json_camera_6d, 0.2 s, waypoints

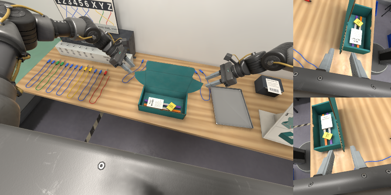R 327 -85 677, -63 28 73, 22 -83 51, 41. L -88 -167 727, 63 53 57, -23 83 -51, 40. Base. Camera 742, 0 -53 -85
{"right": {"position": [0.327, -0.085, 0.677], "rotation": [-0.746, -0.484, -0.457, 0.225, -0.829, 0.511], "gripper": 0.041}, "left": {"position": [-0.088, -0.167, 0.727], "rotation": [0.743, -0.191, -0.641, -0.228, 0.829, -0.511], "gripper": 0.040}, "base": [0.000, 0.000, 0.000]}

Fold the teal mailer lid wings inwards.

{"right": {"position": [0.319, -0.081, 0.687], "rotation": [-0.746, -0.485, -0.457, 0.225, -0.829, 0.512], "gripper": 0.041}, "left": {"position": [-0.079, -0.158, 0.734], "rotation": [0.745, -0.196, -0.638, -0.220, 0.830, -0.512], "gripper": 0.040}, "base": [0.000, 0.000, 0.000]}
